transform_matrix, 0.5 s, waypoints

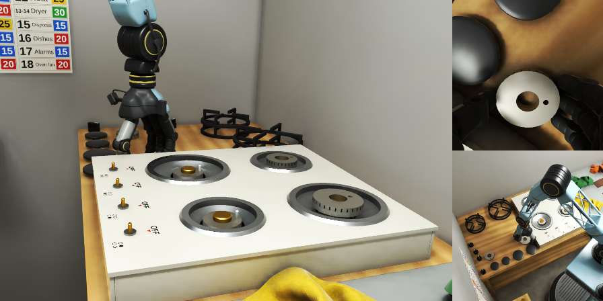R 582 157 24, 0 0 -100, 94 34 0, 82, tips 0 -54 176, 30 48 178, 0 52 178, -30 46 178. Camera 110 -737 365, 60 74 -30, 78 -62 4
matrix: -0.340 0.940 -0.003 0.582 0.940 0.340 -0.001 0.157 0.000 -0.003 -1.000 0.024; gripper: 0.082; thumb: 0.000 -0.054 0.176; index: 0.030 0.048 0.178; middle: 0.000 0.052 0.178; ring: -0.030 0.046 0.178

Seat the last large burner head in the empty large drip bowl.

matrix: -0.340 0.940 -0.003 0.582 0.940 0.340 -0.001 0.157 0.000 -0.003 -1.000 0.025; gripper: 0.066; thumb: 0.000 -0.036 0.174; index: 0.030 0.038 0.177; middle: 0.000 0.040 0.177; ring: -0.030 0.037 0.177
